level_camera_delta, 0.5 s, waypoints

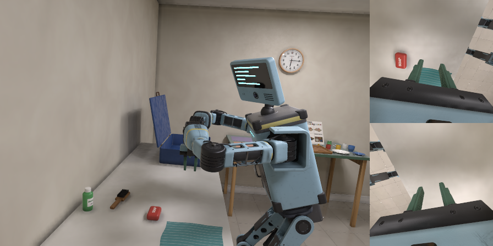R 83 440 1524, 0 100 0, -99 0 12, 40. L 54 438 1292, 1 100 1, 99 -1 -11, 40. Base. Camera 662, 1 16 99, 100 -6 0

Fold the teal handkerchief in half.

R500500500 B495578500
